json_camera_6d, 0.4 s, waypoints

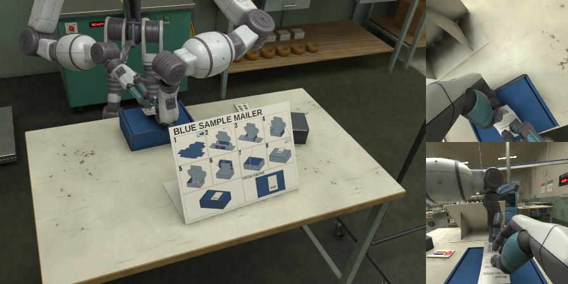R -229 -152 1581, 62 70 36, 16 33 -93, 11, tips 21 42 153, 30 74 155, 6 74 154. L -192 -100 1550, -33 7 94, -32 -94 -5, 0, tips 21 -48 153, 30 -63 155, 6 -66 153. Base. Camera 1019, 8 -78 -62
{"right": {"position": [-0.229, -0.152, 1.581], "rotation": [0.766, -0.636, -0.096, 0.161, 0.334, -0.929], "gripper": 0.011, "thumb": [0.021, 0.042, 0.153], "index": [0.030, 0.074, 0.155], "middle": [0.006, 0.074, 0.154]}, "left": {"position": [-0.192, -0.100, 1.550], "rotation": [-0.886, 0.321, -0.335, -0.324, -0.945, -0.048], "gripper": 0.000, "thumb": [0.021, -0.048, 0.153], "index": [0.030, -0.063, 0.155], "middle": [0.006, -0.066, 0.153]}, "base": [0.000, 0.000, 0.000]}

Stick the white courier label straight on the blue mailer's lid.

{"right": {"position": [-0.229, -0.135, 1.596], "rotation": [0.767, -0.635, -0.095, 0.161, 0.334, -0.929], "gripper": 0.011, "thumb": [0.022, 0.042, 0.153], "index": [0.030, 0.073, 0.155], "middle": [0.006, 0.074, 0.155]}, "left": {"position": [-0.193, -0.097, 1.551], "rotation": [-0.886, 0.321, -0.335, -0.324, -0.945, -0.048], "gripper": 0.000, "thumb": [0.022, -0.056, 0.150], "index": [0.029, -0.058, 0.152], "middle": [0.006, -0.064, 0.152]}, "base": [0.000, 0.000, 0.000]}
